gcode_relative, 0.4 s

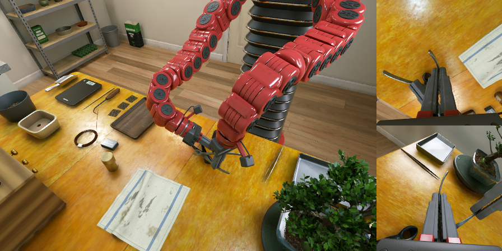R 630 26 107, -14 85 -50, 87 35 35, 3. L 700 40 133, 2 -20 -98, 88 -46 12, 3. Camera 1035 184 679, -57 -41 -71, -52 85 -7

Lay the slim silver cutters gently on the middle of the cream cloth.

T1 G91 G1 X0.0 Y0.0 Z0.0 A0.0 B0.0 C0.0 S0.4
T2 G91 G1 X0.1 Y-0.2 Z-0.5 A0.4 B-0.4 C0.0 S14.5
